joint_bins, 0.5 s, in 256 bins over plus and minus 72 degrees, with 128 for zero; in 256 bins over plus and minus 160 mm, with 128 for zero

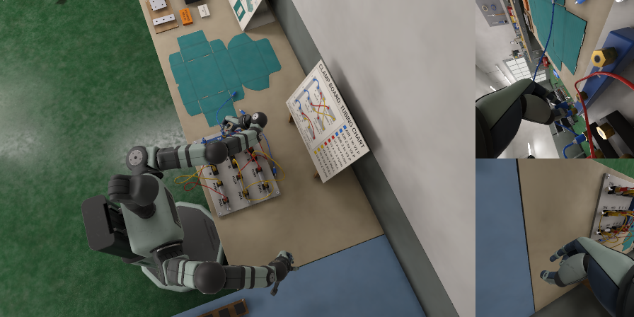R joints 156 16 -19 115 -13 -19 -141, 496 -345 940, 64 -38 -67, -18 78 -60, 13, tips 13 22 105, 13 58 106, 5 36 62, -8 34 56. L joints 105 -20 -34 67 47 -98 29, 426 305 897, -73 -22 -64, 28 -96 0, 3, tips 14 -28 105, 13 -51 106, 6 -37 55, -8 -36 49. Torso joints 658. Base. Camera 316 -376 2408, 8 33 -94, 94 -33 -4

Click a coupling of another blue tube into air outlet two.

128 128 128 128 128 128 128 42 128 128 128 128 128 128 128 128 128 128 128 128 124 130 127 124 127 127 130 0 128 128 128 128 128 128 128 128 128 128 128 128 128 128 128 128
